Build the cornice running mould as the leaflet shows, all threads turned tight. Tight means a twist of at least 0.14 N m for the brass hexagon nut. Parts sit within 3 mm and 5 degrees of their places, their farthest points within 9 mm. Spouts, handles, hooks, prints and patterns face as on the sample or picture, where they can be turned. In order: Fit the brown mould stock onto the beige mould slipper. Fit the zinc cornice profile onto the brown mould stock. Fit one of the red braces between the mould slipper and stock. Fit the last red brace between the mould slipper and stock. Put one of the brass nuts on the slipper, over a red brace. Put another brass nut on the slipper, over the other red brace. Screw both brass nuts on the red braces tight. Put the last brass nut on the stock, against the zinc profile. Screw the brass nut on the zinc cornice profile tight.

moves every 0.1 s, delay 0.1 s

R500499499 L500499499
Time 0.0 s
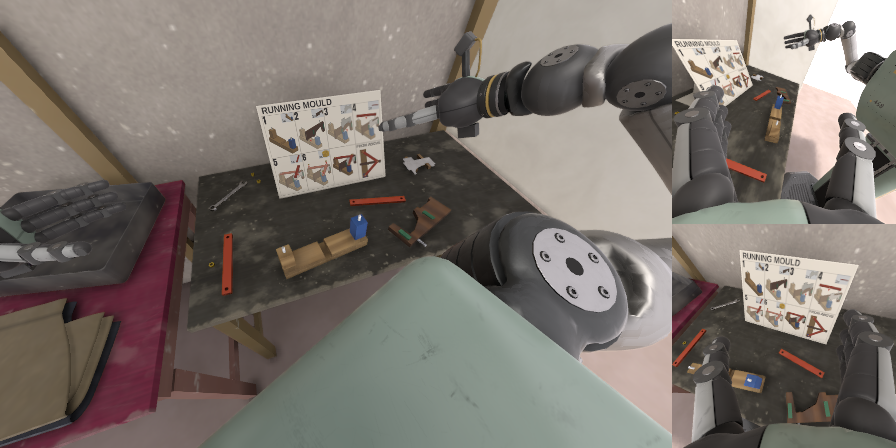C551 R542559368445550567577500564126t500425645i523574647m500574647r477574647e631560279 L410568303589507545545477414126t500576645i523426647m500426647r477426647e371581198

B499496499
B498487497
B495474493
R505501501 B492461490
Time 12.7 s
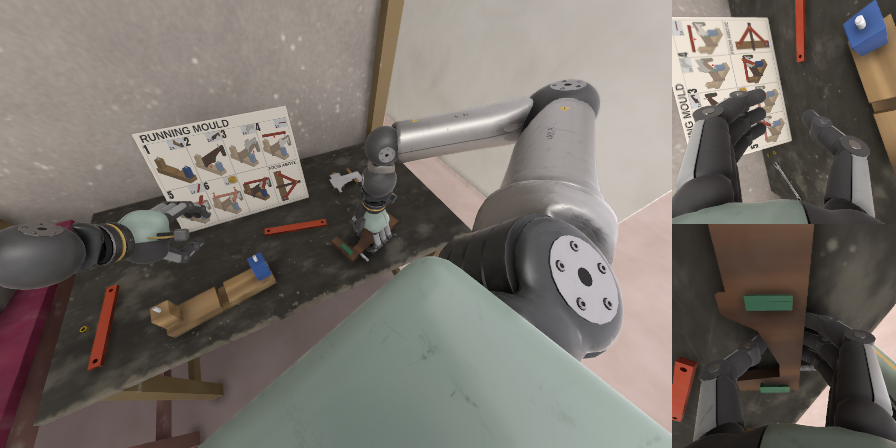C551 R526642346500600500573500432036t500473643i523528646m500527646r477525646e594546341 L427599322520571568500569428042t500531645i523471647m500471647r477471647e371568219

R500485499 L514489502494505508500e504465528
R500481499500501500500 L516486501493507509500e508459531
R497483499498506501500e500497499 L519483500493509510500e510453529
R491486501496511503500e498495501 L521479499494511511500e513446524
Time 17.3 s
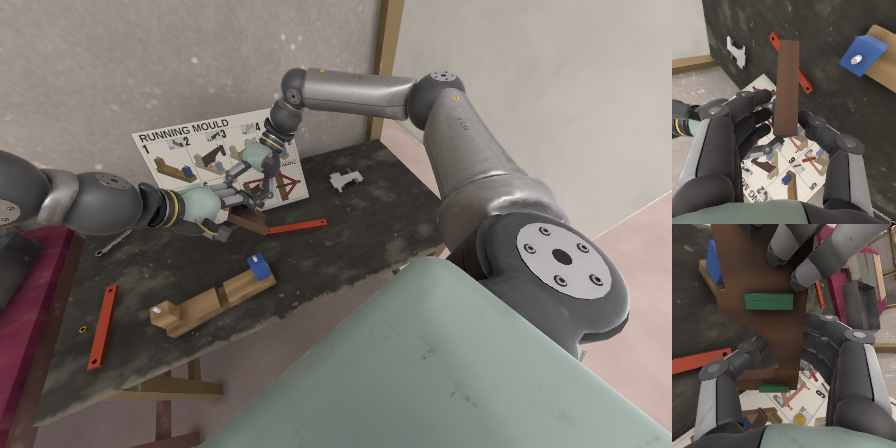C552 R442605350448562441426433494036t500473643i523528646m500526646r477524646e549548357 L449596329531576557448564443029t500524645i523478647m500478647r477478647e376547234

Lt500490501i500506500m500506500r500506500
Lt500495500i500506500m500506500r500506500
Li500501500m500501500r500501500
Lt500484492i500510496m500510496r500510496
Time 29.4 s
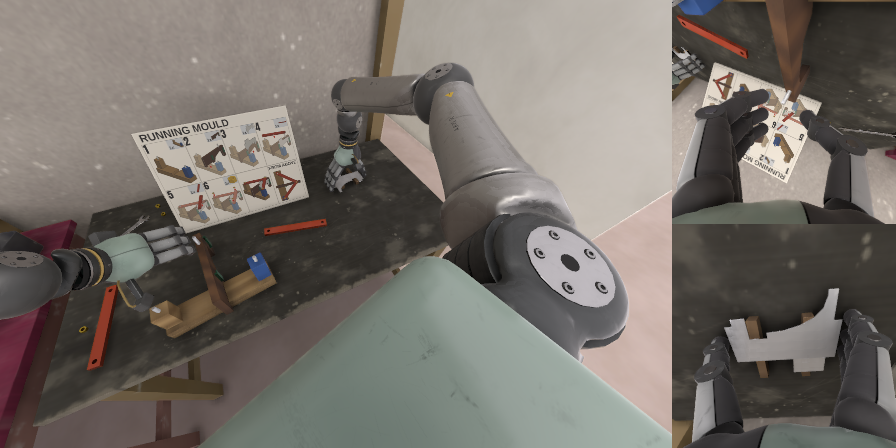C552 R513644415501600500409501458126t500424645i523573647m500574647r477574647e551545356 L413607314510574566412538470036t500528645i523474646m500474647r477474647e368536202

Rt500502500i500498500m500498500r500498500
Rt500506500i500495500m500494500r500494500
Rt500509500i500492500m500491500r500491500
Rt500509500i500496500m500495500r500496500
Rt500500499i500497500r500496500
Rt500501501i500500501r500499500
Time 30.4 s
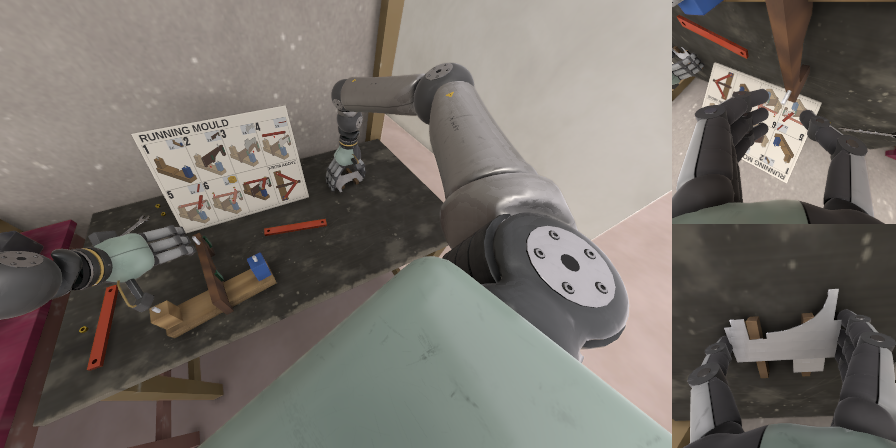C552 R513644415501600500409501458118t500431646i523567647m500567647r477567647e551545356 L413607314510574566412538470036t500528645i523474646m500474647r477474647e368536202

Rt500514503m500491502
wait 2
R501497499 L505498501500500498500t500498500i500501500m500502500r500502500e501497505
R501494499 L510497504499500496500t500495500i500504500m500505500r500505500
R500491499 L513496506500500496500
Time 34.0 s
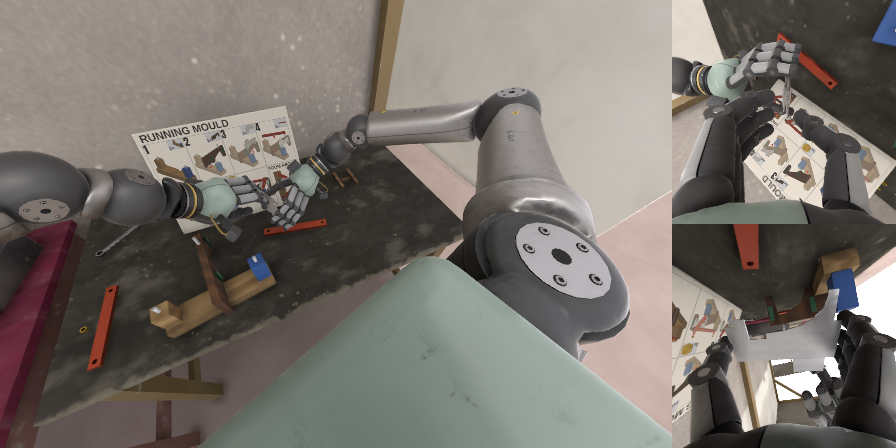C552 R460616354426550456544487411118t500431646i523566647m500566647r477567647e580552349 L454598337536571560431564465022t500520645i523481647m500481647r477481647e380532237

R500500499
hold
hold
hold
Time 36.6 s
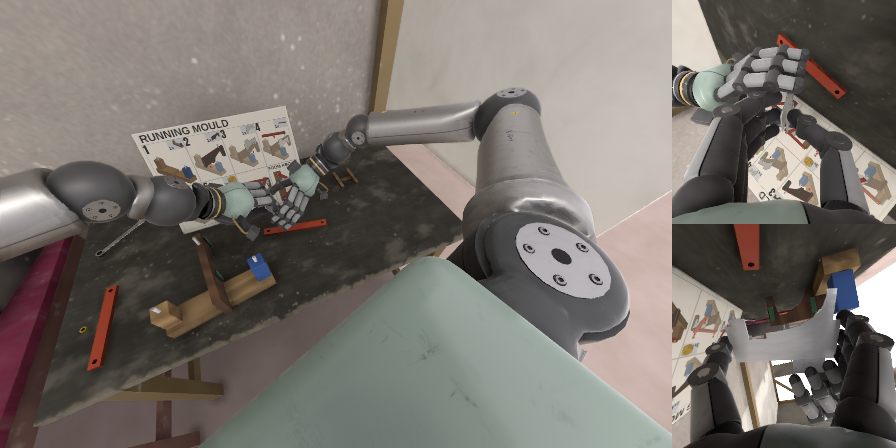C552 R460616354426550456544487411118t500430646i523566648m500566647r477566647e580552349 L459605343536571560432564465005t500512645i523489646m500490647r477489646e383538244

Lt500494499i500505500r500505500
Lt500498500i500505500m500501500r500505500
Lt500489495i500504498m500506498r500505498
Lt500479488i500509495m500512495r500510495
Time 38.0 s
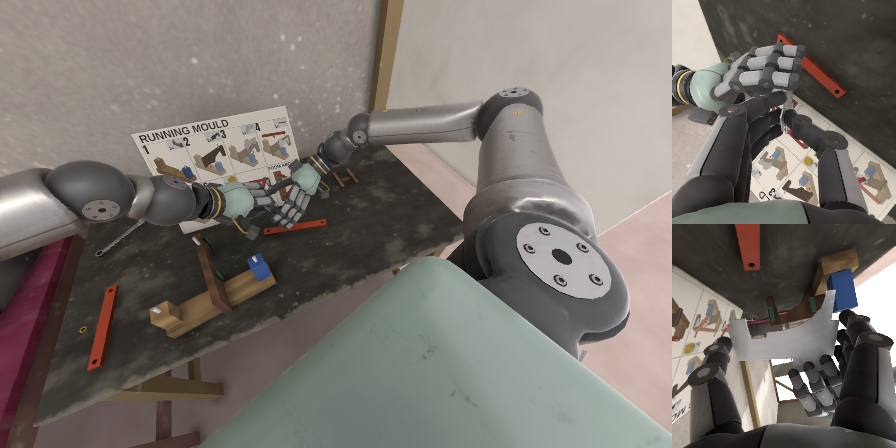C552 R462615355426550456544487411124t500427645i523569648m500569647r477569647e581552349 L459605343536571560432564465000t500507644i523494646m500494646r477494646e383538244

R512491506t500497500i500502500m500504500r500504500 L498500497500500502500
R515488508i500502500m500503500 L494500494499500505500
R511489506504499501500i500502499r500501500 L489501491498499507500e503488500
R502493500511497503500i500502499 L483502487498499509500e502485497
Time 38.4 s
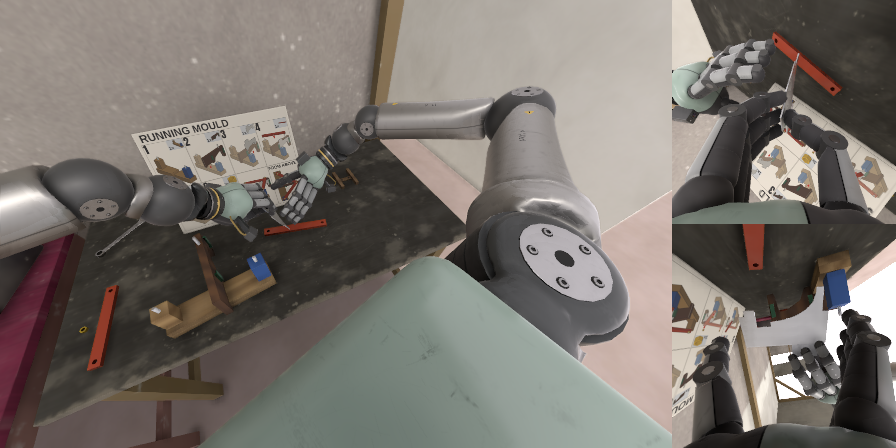C552 R467612358426550456544488411126t500424645i523572647m500574647r477574647e584551347 L457606342533574559429561464000t500507644i523494646m500494646r477494646e383536244

R490497494519494504500e496493502 L478501484498499511500
R480500491525492504500e490490506 L473501480497499512500
R472501488529490504500e481491508 L471501478497498512500
R467502487532489504500e476490510 L470500476497498513500
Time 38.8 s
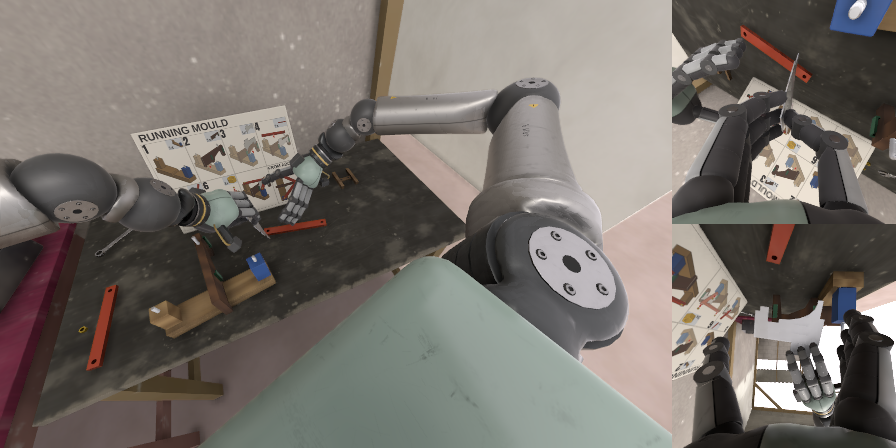C552 R461611356426558465553517417126t500424645i523573647m500574647r477574647e584548348 L446606335519580557421547461000t500507644i523494646m500494646r477494646e383529241

R465501488534488504500e473488511 L470498475496498513500
R467500489533487502500 L472496475496499513500
R470499490532487501500 L475495476496499512500
R475499493529489500500 L479494478496498510500
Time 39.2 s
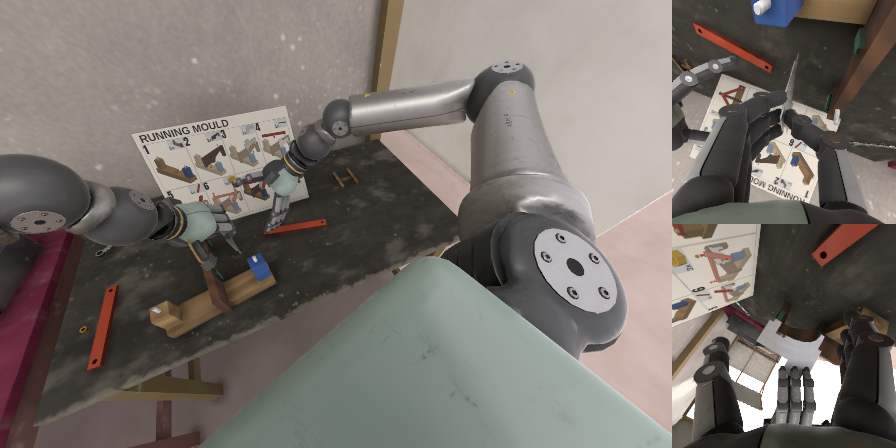C552 R447612352429568482565554446126t500424645i523574647m500574647r477574647e573543352 L434606325502585553415529457000t500507644i523494646m500494646r477494646e383522236

R482499495524490500500 L485495481496498508500
R488498497519492499500 L490499485497499507500t500473483m500517491r500515492
R494499497512495499500 L495502491498499505500
R498499498506498500500 L498500496499499503500
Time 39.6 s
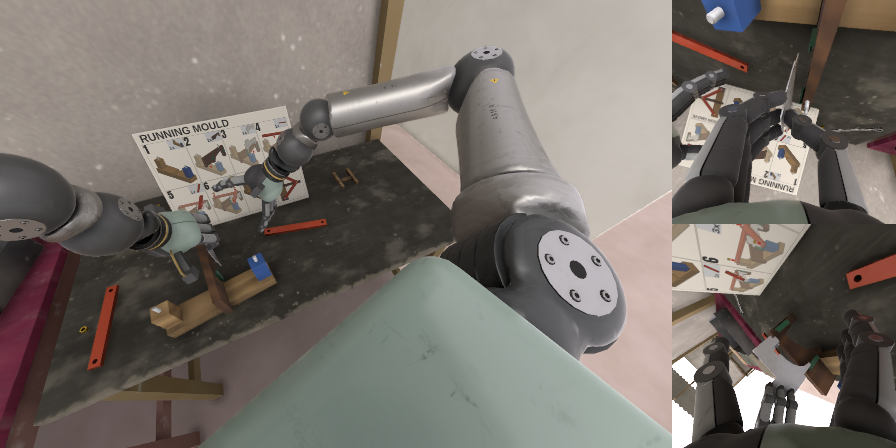C551 R440612351431572496571566476126t500424645i523574647m500574647r477574647e563539354 L427606318492587549413517454000t500507644i523494646m500494646r477494646e383518234

hold
L501499499
hold
hold
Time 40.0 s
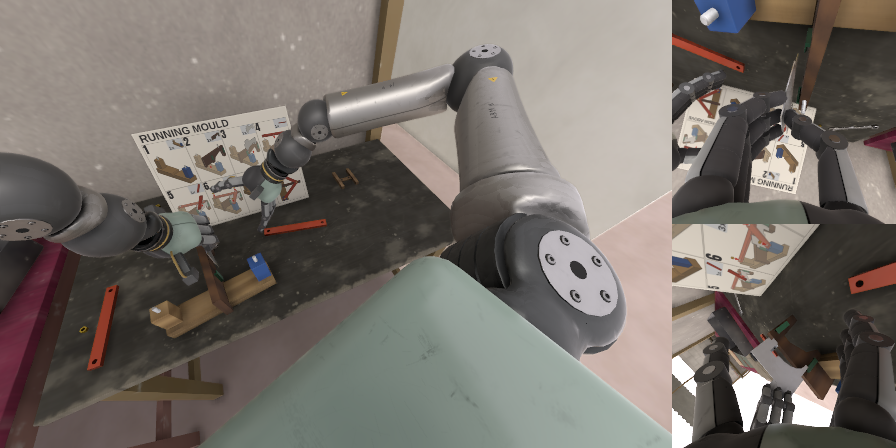C551 R440612351431572498571567479126t500424645i523574647m500574647r477574647e562538354 L427606318490587548413516453000t500507644i523494646m500494646r477494646e384517235

L500500498
L499501497
L498503496501501500500
L498504496502501500500
L498504496
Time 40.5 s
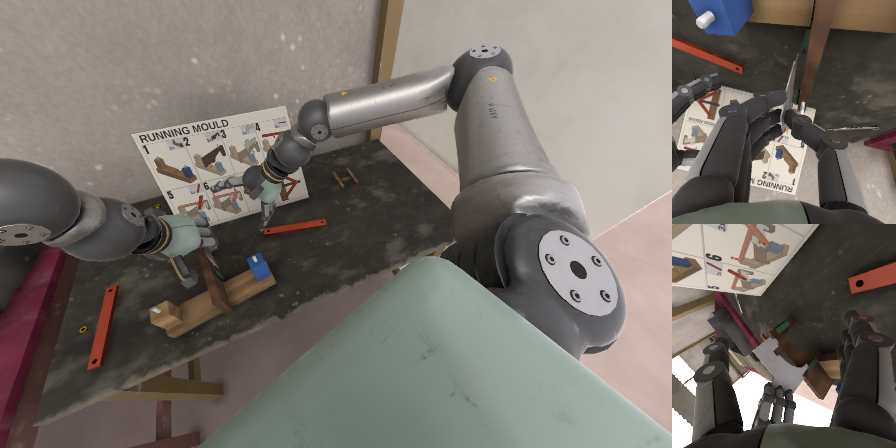C552 R440612351431572498571567479126t500424645i523574647m500574647r477574647e562538354 L426607317490586549412516454000t500507644i523494646m500494646r477494646e383518234

L498504496502500501500e497502497
L498504496502501501500e497502496
L498503497502501500500
L498504496502501500500
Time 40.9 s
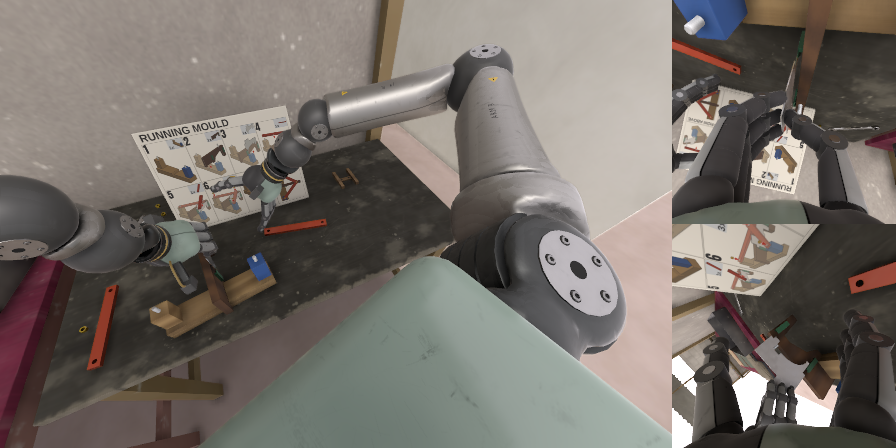C552 R440612351431572498571567479126t500424645i523574647m500574647r477574647e562538354 L425609316490585551412516456000t500507644i523494646m500494646r477494646e382518233

L497504496
L497504496502500501500
L498504497
L500504497
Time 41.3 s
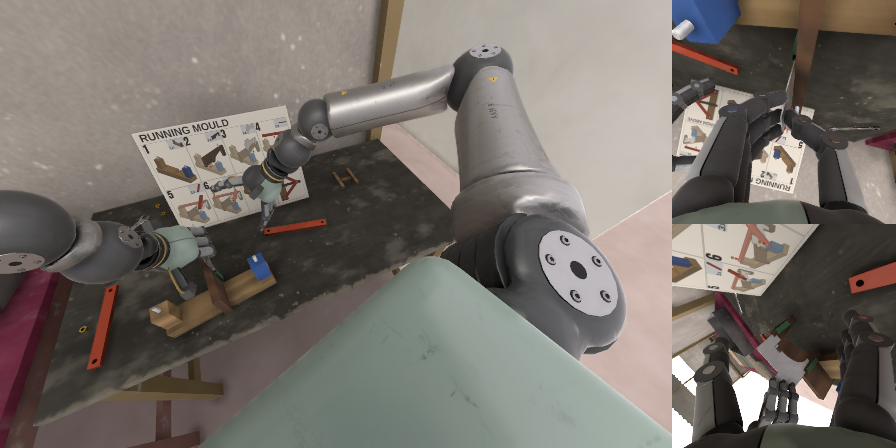C551 R440612351431572498571567479126t500424645i523574647m500574647r477574647e562538354 L424611315490584553412517456000t500507644i523494646m500494646r477494646e381521231

L500503498
L500503498
L500503498
L501502498500501499500t500474484m500518491r500515492
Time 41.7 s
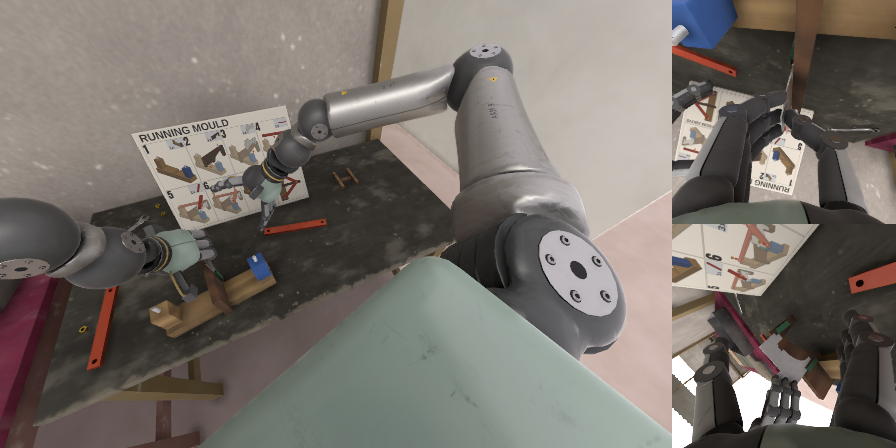C551 R440612351431572498571567479126t500424645i523574647m500574647r477574647e562538354 L424613315490584554412517456000t500507644i523494646m500494646r477494646e380522231

L501502498499501499500
L500503499
L500504500499500499500
L499504500498499499500
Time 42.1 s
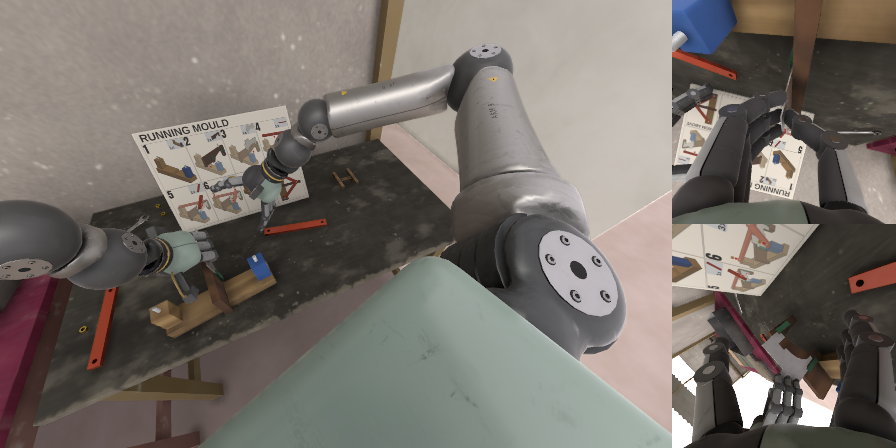C551 R440612351431572498571567479126t500424645i523574647m500574647r477574647e562538354 L424614315491585553411518457000t500507644i523494646m500494646r477494646e380523231

L498503500498499499500
L499503500498500499500
L500504500
L500504499499500499500
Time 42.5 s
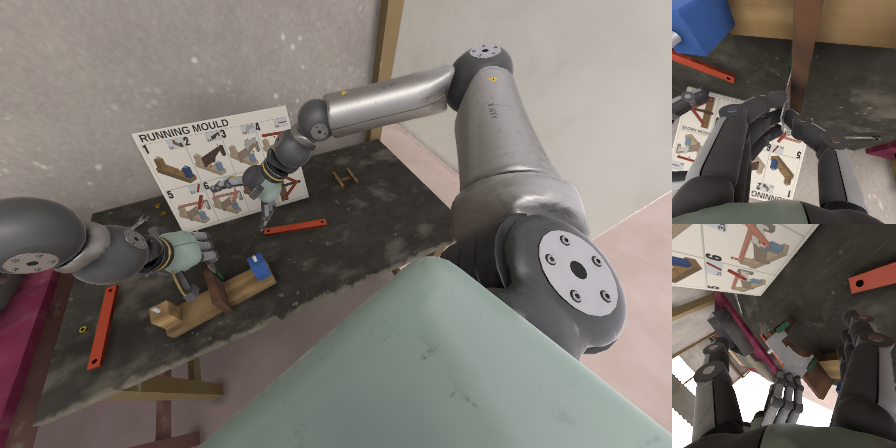C551 R440612351431572498571567479126t500424645i523574647m500574647r477574647e562538354 L424616315492586550412518456000t500507644i523494646m500494646r477494646e380524232

L499504499
L499504499
L500505499
L500505498
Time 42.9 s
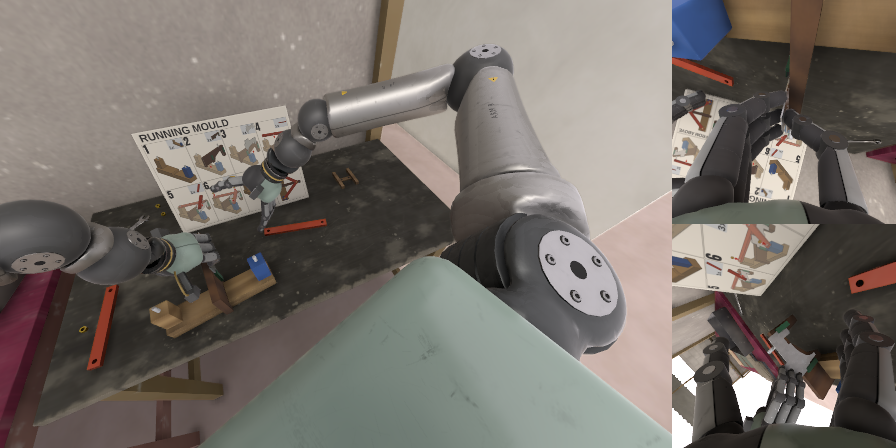C551 R440612351431572498571567479126t500424645i523574647m500574647r477574647e562538354 L424618315493587549412518456000t500507644i523494646m500494646r477494646e379526232

L500504498
L500504498
L500504499
L500505499
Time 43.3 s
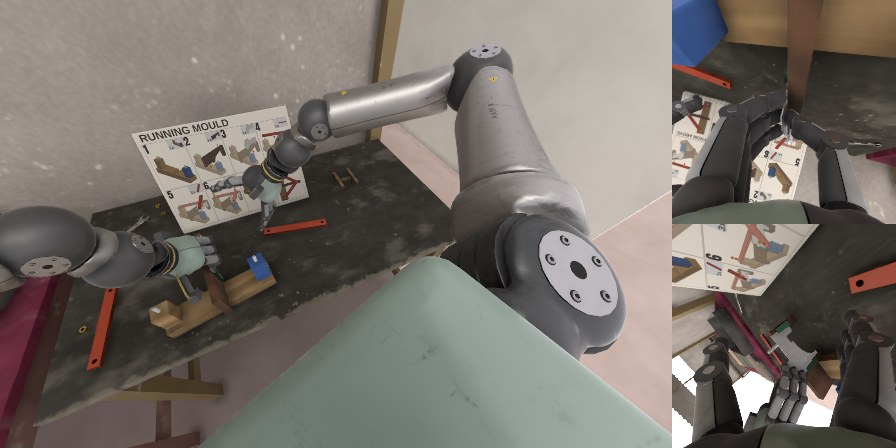C551 R440612351431572498571567479126t500424645i523574647m500574647r477574647e562538354 L424621315493587549412518456000t500507644i523494646m500494646r477494646e379528233

L500504498e500501501
L500499499e500502501
Le499503500
hold
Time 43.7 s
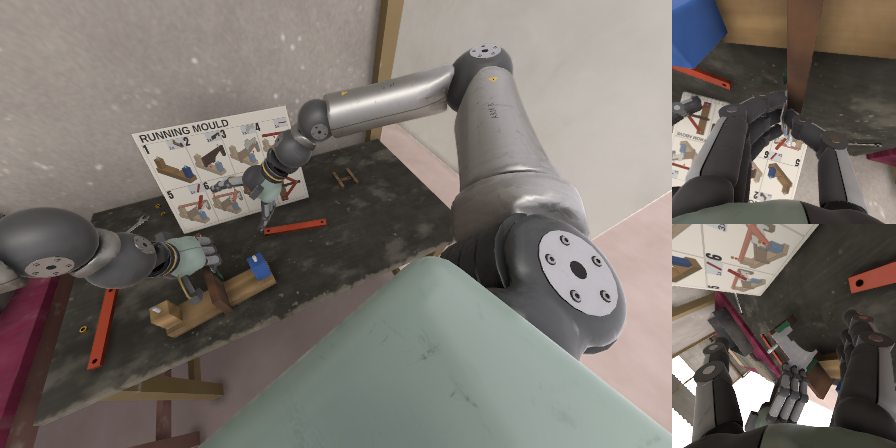C551 R440612351431572498571567479126t500424645i523574647m500574647r477574647e562538354 L424621315493587549412518456000t500507644i523494646m500494646r477494646e379528233

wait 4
Ri500503499r500502499
Ri500511495r500510495
Ri500517491r500514493
Ri500519489r500524486
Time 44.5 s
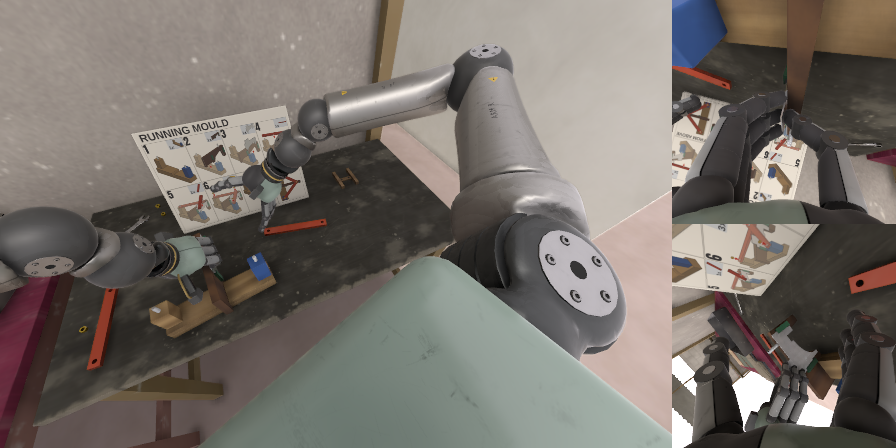C551 R440612351431572498571567479126t500424645i523582643m500574647r477581643e562538354 L424621315493587549412518456000t500507644i523494646m500494646r477494646e379528233

Ri500517489r500517489
Ri500514490r500513491
Rr500508494 Lt500475484m500517491
Ri500505496 Li500515492m500518490
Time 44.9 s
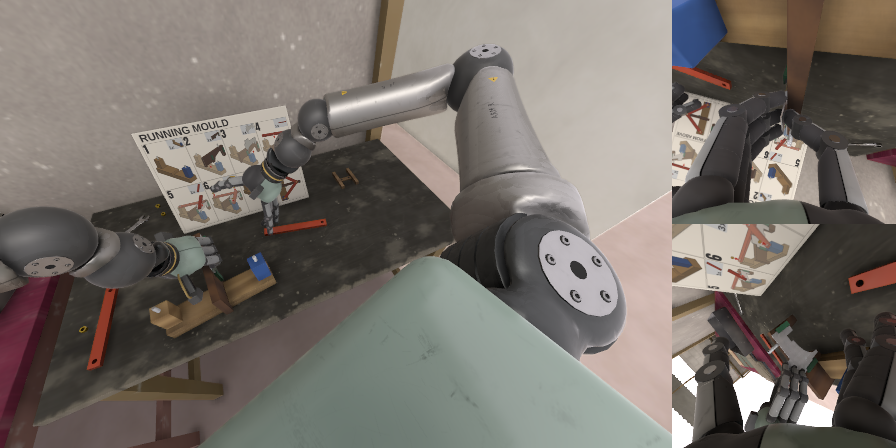C551 R440612351431572498571567479126t500424645i523600631m500574647r477600631e562538354 L424621315493587549412518456000t500507644i523494646m500494646r477494646e379528233

Rt500501500 Lt500477486i500514493m500516491
Rt500504500m500496500 L500499498t500489494i500507497m500507496r500507497
Rt500507500m500492500 Lt500502500i500500501m500498501r500500501
Rt500510500m500490500 L500498498t500503500i500499500m500497501r500499500
Rt500511500m500490500
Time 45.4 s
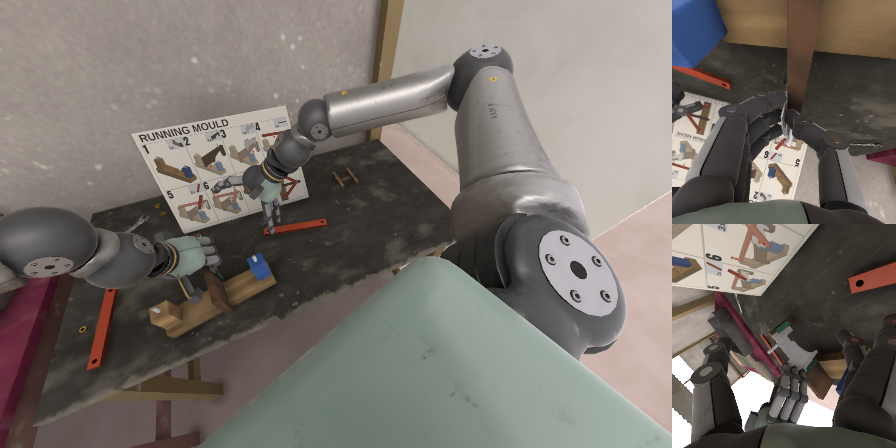C551 R440612351431572498571567479118t500431645i523602629m500567647r477601631e562538354 L424621315493587549412518456000t500510644i523493647m500492647r477493647e379528233

Rt500510500m500490500 L500497498i500499499m500498500r500499499
Rt500508500m500489500 L500494497t500501499i500499499r500498499
Rt500506499m500489499 L500490496t500505500i500495500m500495500r500494500
Rt500505499m500489499 L501486495t500507500i500493500m500492499r500492500
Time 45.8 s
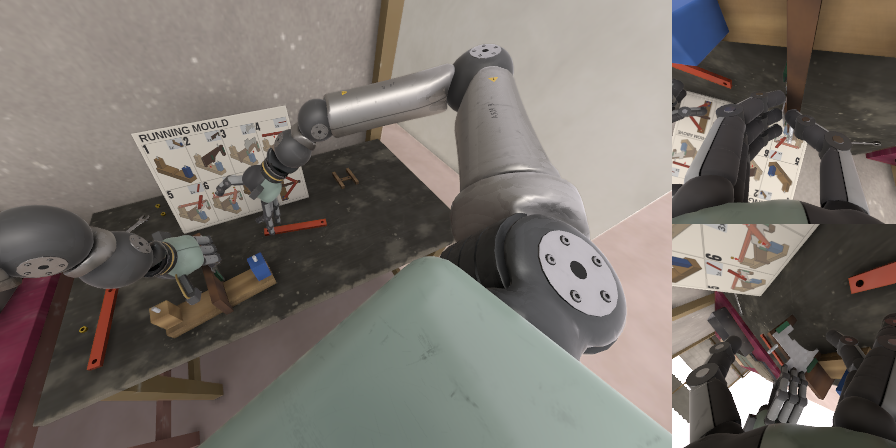C552 R440612351431572498571567479095t500441646i523602629m500554647r477601631e562538354 L424618314493587550412518456004t500511644i523491646m500490647r477491646e379526232

Rt500506499m500489498 L501481494i500493501m500493500r500493501
Rt500507500m500489495 L501477493t500504501
Rt500508500m500488490 L501481494m500499501
Rt500509500m500489487 L500490496
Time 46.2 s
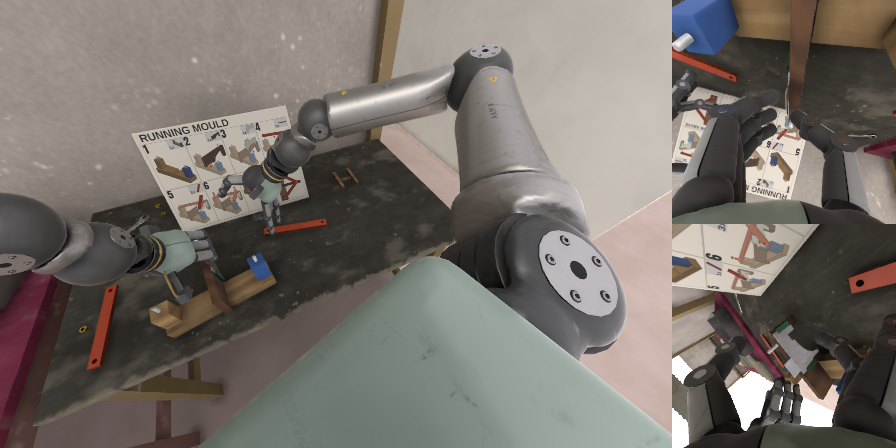C551 R440612351431572498571567479078t500446645i523602629m500542643r477601631e562538354 L424611313493587550412518456015t500517644i523485647m500484647r477485646e379523229

Rt500509497m500490489
Rt500509494m500496494 Lm500500499
Rt500509491m500496497
Rt500509488m500497499
